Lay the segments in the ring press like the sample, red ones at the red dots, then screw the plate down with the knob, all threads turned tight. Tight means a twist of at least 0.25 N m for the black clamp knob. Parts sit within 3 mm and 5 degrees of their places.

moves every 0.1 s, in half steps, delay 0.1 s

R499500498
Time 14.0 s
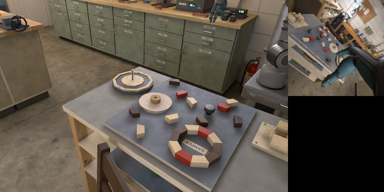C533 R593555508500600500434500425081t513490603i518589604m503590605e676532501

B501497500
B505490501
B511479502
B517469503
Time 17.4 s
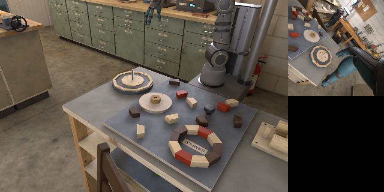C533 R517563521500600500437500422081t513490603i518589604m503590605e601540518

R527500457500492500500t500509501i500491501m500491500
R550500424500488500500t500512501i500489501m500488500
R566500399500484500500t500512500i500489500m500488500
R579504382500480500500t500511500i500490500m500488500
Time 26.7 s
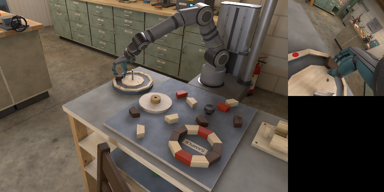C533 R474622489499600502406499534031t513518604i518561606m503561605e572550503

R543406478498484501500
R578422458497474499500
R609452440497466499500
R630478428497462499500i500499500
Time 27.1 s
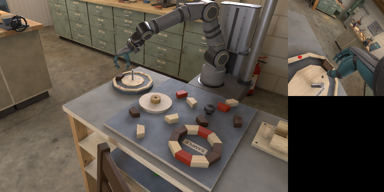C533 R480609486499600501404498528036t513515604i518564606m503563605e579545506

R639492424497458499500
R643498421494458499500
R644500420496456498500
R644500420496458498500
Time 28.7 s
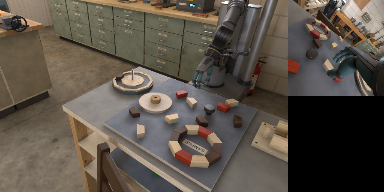C533 R569607436504600494419499441036t513515604i518563606m503563605e620543526

R603560441497464495500
R570568461497470495500
R540562477498478497500
R516542489
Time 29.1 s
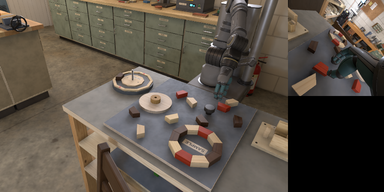C533 R586614427507600494433500426036t513515604i518563606m503563605e617542523

hold
hold
hold
hold
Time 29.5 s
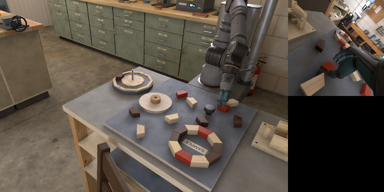C533 R589620425508599493437500423036t513515604i518563606m503563605e615541520

hold
hold
hold
R496500501
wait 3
R498518501t500503500i500496500m500497500
R498534501t500509500i500494500m500491500
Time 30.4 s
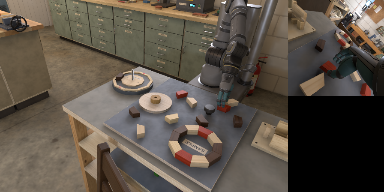C533 R589620425508599493437500423036t513515604i518563606m503563605e615541520

R500534500501498497500t500511500i500494500m500492500
R500522500t500504500i500494500m500494500
Rt500503499i500497499m500498499
R498502501500500500500t501511497i499493498m500496498
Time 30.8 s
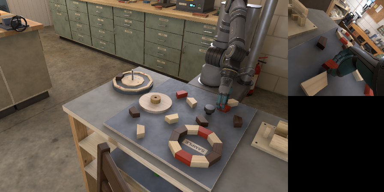C533 R589624425509599493437500422025t513520605i518557606m503557606e614541518

R495480503t502518494i499489496m500494497
R487456509t502520494i499488496
R459440533i500487496m500493497
R429438559
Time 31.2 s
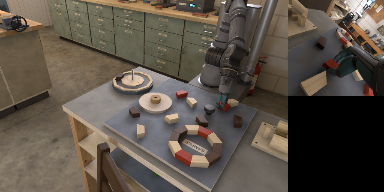C533 R588622426508599493437500422023t513521604i517556605m503557605e615541520

R403454581t501519494m501493498
R388472594
R382488600
R379496603
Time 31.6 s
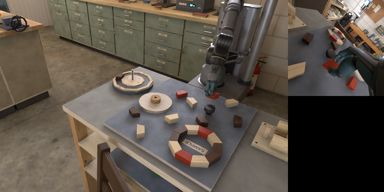C533 R575614437509599493437500422023t513521604i518556605m504557605e616543530

R379498603
R377502604
R377502604
R377502607
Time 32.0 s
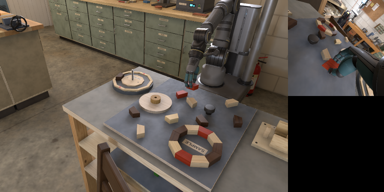C533 R556613453509599493437500422023t513521604i518556605m504557605e613544536

R377502607
R376502605
R374502606
R374502606e442494486
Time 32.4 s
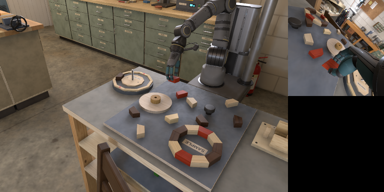C533 R537614469509599493437500422023t513521604i518556605m504557605e608544538

R375502608
R378502605
R384510599e422510500
R396520589e421522523
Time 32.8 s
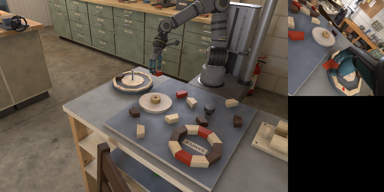C533 R518614486510599493438500422023t513521604i518556605m504557605e598543535

R424534566e433526534
R452544543e452524528
R476536521
hold
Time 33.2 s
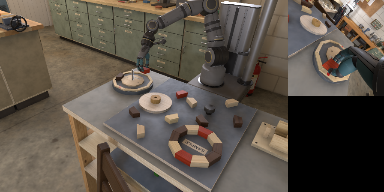C533 R505618497509599493437500422023t513521604i518556605m504557605e587547539

hold
hold
hold
Rt503519494
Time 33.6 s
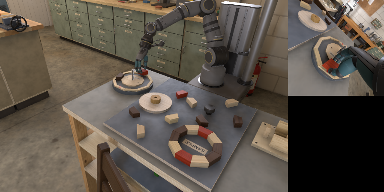C533 R503620498509599493437500422023t513521604i518556605m504557605e585548540

hold
hold
hold
hold
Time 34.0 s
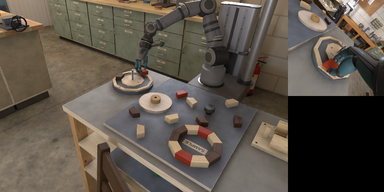C533 R503620499509599494437500422023t514521604i518556605m504556605e585548540

hold
R499500496500498500500
R495500493499496503500
R493502490499494503500
R492502488
R492504488
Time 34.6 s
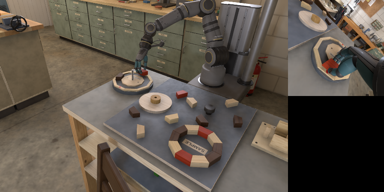C533 R503620498508599493439500421023t514521604i518556605m504556605e585548541

R494506492
R495510496
R498512497
R499512498
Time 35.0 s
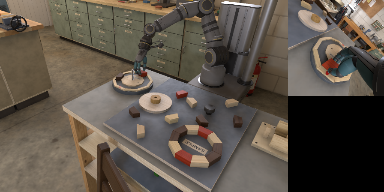C533 R502622497508599493439499421023t514521604i518556605m504556605e583549541

R500510500
R500506500
hold
hold
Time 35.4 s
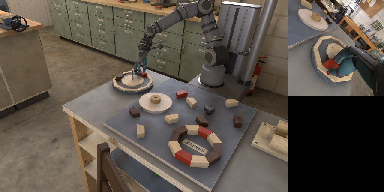C533 R502623496507600493439499421024t514521604i518557605m504557605e583550542

Rt501519494
Rt500517495i499489497
Rt500508498i499495499m500497499
R499502498t501500500i500501500m500501500
Rt500499500
Rt500499500i500501500m500502500
R499500498t500498500i500502500m500502500
R500496500t500496500i500504500m500504500
R500476500t500491500i500509500m500509500
R499452498t499493500
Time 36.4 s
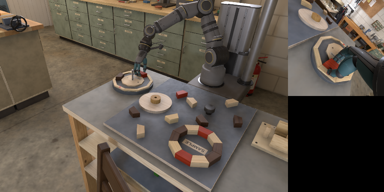C533 R502623496508600493439499421032t514517604i518561605m504561605e583550542

R511446463500488500500
R527458416501474502500
R544476373502462503500e487490467
R554490349502454503500e475494464
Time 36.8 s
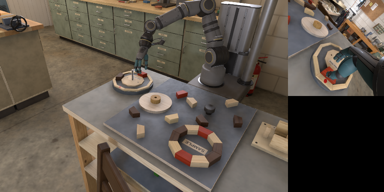C533 R504616490507600494445499416044t513511604i518567605m504568605e584548539

R557496339502450503500
R559498336501450504500
R558498334501450504500
R558500334501450504500
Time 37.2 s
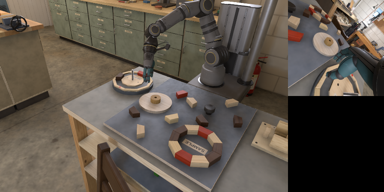C533 R513615465506600498470500405044t513511604i518567605m504568605e579547534

R558500334501448504500
R559500336499448506500
R559500336499448506500
R561500334499450506500e437542400
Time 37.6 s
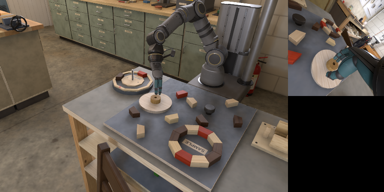C533 R522615439504600500497500400044t513511604i518567605m504568605e568551525

R558504341499452506500e445546392
R555510353499454506500
R544522385498462504500
R532532420498472504500
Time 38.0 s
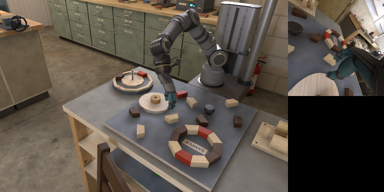C533 R530615414501600500523500403044t513511604i518567605m504568605e558558509

R517530454
hold
R502508492
hold
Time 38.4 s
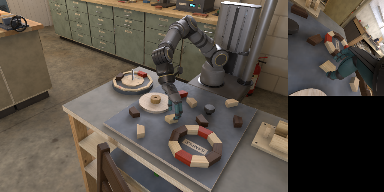C533 R533620406500600500532500405044t513511604i518567605m504568605e555564501

R502500499
hold
Rt500502500i500499500m500499500
R498508501t500507500i500493500m500493500
R498522501t500512500i500488500m500488500
R498530501502498499500t500512500i500488500m500488500
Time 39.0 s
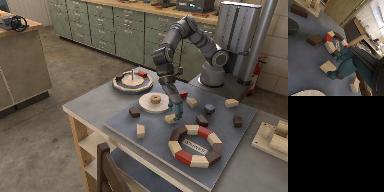C533 R534620406500600500532500405040t513513604i518565606m504566605e555564501

R499526503t500510500i500494500m500494500
R500518500t500499500m500499500
Rt500506498i499495498m500497498
R498508501500500500500t501508498i499493498m500496498
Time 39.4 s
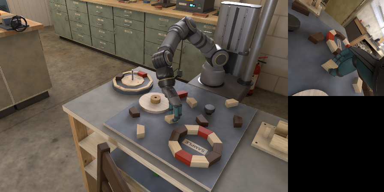C533 R534624406500600500533500406025t513520605i518557606m504557606e554566500

Rt501511497i499492498m500495499
R498486504500506500500t501512497
R497464507500512500500t501513497i500491498m500495499
R490444531500528500500t501514497i500490498
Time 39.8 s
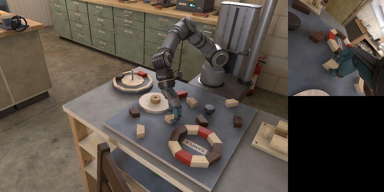C533 R533624406500600500533500406024t513520604i517556605m504556606e554566501

R481436564500546500500t501515496i500490497m500494498
R472448597500560500500t501516496i499489497e579416577
R467466618500568500500t502517496
R463484627500572500500t502519495i499488497m500493498
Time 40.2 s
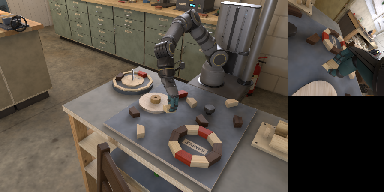C533 R531615414500600500513500401023t513520604i518555606m504556606e561557508

R461494631500574500500
R462500633502574499500t502520494i500486496m500493497
R462500633502574499500
R465504626503568498500e641460444
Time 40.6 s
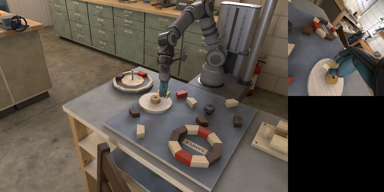C533 R525613434500600499473499404023t513520604i517555606m503556606e578545518

R467508615503562498500e641478391
R468506605502556499500e618496382
R466502606501558502500e591510399
R464500614501564502500
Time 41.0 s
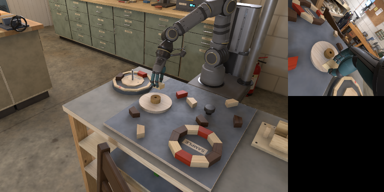C533 R520614453501600500442501419023t513520604i518555606m503556605e600540507

R461496624501570502500
R462498628500572500500
R464504624500570500500
R467514615500564500500
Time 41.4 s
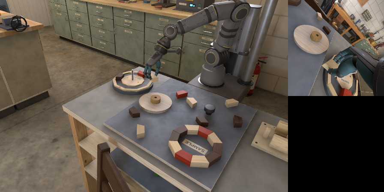C533 R515614472500600500417500445023t513520604i518555606m503556605e609543496

R476528585501548502500
R485538549501530502500
R493536522
hold
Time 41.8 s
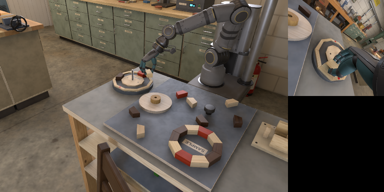C533 R511617487500600500404500471023t513520604i518555606m503556605e608544493

hold
R498502501500502500500
hold
hold
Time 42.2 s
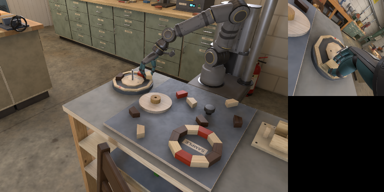C533 R510620488500600500404500474023t513520604i518555606m503556605e607544493

R499500498
R496500498500498500500
R492502496496496501500
R488502494
R487504495
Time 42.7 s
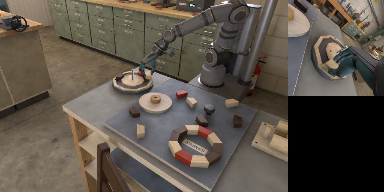C533 R510620488500600499404499473023t513520604i518555606m503556605e607543494

R487504495498498501500
R489506495
R493510497
R497512499
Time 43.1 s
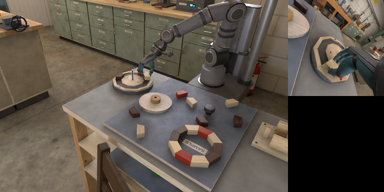C533 R508621487499600498404499472023t513520604i518555606m503556605e604542496

R500514500
hold
hold
hold
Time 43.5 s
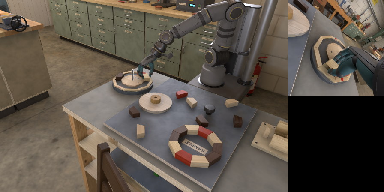C533 R508623487499600498404498472023t513520604i518555606m503556605e603542498

hold
hold
hold
R497502499
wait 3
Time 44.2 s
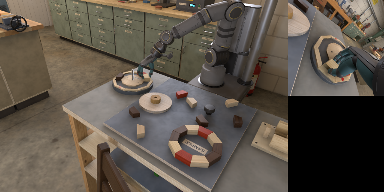C533 R508623487499600498404498472023t513520604i518555606m503556605e603542498

hold
R500504500t500510498i500493498m500497499
Rt500501500i500500501m500499500
Rt500499500i500501500m500501500
Rt500499500i500501500m500502500
R498500501t500498500i500502499m500502500
R498494501t500497500i500503500m500503500
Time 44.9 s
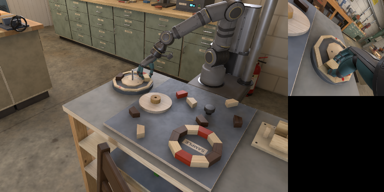C533 R508623487499600498404498472027t512518605i518557606m503558605e603542498

R499474498t500492500i500510499m500508500
R508456490t500492500i500510500m500509500
R534452462t500496500
R565460431i500502500
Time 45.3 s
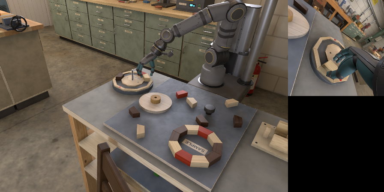C533 R508619486499600498404498472043t512511605i518567606m503566606e604543496

R586474407
R600486395502498499500
R602494391
R604498390
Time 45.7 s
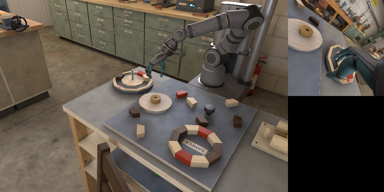C533 R522615472499600498404498472044t512511605i518567606m503568606e620549485

R605500391
R605500391501498497500
R605500391
R602500391
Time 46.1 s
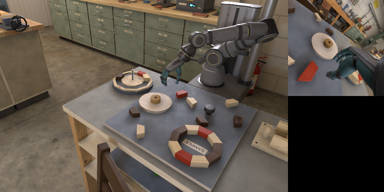C533 R539615455499600499404499471044t512511605i518567606m503568606e638561480

R597506397
R588514408502500499500
R566524433
R543532456
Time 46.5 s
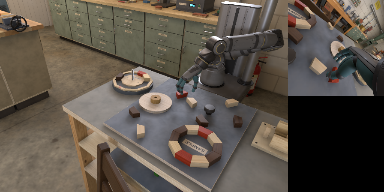C533 R554616439499600500404499471044t512511605i518567606m503568606e649572480

R521526478
hold
R501506497
hold
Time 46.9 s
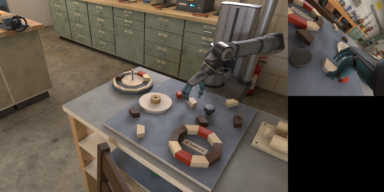C533 R558620435500600500404500471044t512511605i518567606m503568606e652576481

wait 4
R496498501
hold
hold
hold
R498514501t500504500i500497500m500497500
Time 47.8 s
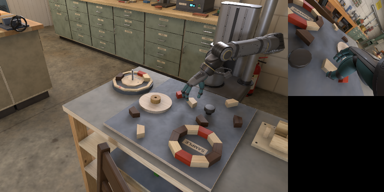C533 R558620435500600500404500471044t512511605i518567606m503568606e651576481

R498526501500498500500t500509500i500491500m500491500
R500530500t500512500i500487500m500487500
R500526500t500512500i500488500m500488500
Rt500505499m500494499
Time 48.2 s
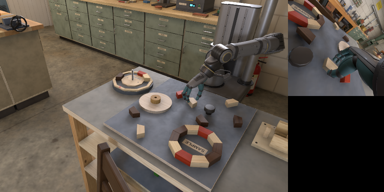C533 R558623435500600500405500470029t512518605i518559606m503560606e652576481

Rt501504499i499495499m500498499
Rt501512497i499491497m501497498
R498500501t502519494i499488495m501495497
R495480503t502520494i499487496m500494498
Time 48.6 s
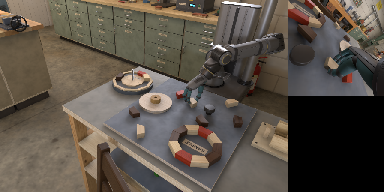C533 R558624435500600500405500470024t512520605i518556606m503556606e652576481

R486456507i499487496m500494498
R453440523
R416440541
R385456555500502500500
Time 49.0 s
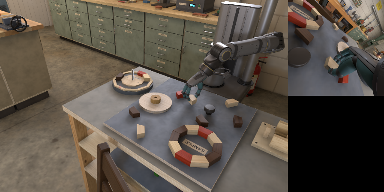C533 R556620436500600500405500470023t512521604i517556606m503557605e650574480

R367472565
R361488569e391438468
R359494570500502500500e382440477
R357498571e373446485
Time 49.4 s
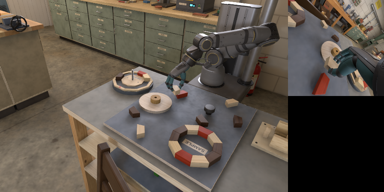C533 R537614445500600500404500470023t512521604i517556606m503557605e636564476

R357498571499502503500
R356500570499502503500
R356498570
R356498570
